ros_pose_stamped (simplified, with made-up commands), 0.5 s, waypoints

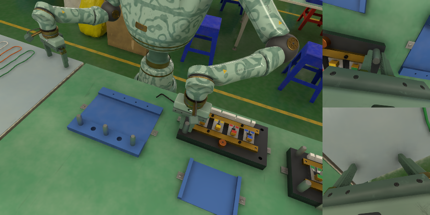R 359 -310 14, 0 0 -100, 0 -100 0, 110. L 326 366 57, 0 0 -100, 27 -96 0, 21. Base. Camera 794 529 644, -59 -35 -73, -60 80 11
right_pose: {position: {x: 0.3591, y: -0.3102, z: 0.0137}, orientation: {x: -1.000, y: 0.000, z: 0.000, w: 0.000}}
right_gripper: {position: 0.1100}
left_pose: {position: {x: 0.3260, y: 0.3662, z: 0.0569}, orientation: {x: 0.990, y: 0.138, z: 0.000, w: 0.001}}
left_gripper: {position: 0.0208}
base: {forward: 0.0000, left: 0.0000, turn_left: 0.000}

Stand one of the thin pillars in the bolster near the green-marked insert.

right_pose: {position: {x: 0.3590, y: -0.3101, z: 0.0135}, orientation: {x: -1.000, y: 0.000, z: 0.000, w: 0.000}}
left_pose: {position: {x: 0.3255, y: 0.3660, z: 0.0618}, orientation: {x: 0.990, y: 0.138, z: 0.000, w: 0.001}}
left_gripper: {position: 0.0338}
base: {forward: -0.0001, left: 0.0001, turn_left: 0.000}
